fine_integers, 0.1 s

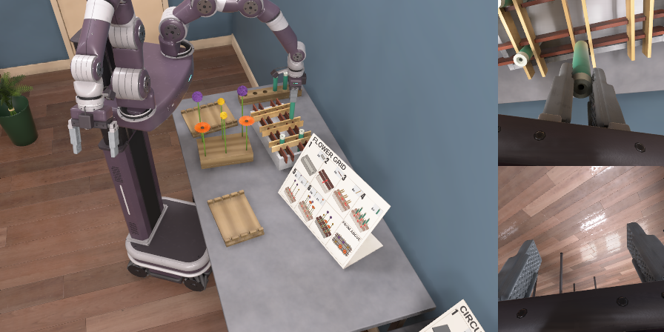R 103 -498 575, 5 -35 -94, 99 14 0, 94. L 515 299 239, -1 0 -100, -25 97 1, 21. Base. Camera 737 -1248 1442, -18 67 -72, 97 26 0
10311,-49777,57457,18725,21506,-3439,9400,51518,29938,23899,3963,-31111,-71,2058,0,0,0

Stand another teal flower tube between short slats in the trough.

10317,-49815,57441,18726,21509,-3428,9400,51529,29966,23646,3963,-31111,-10,1066,9,-1,-1
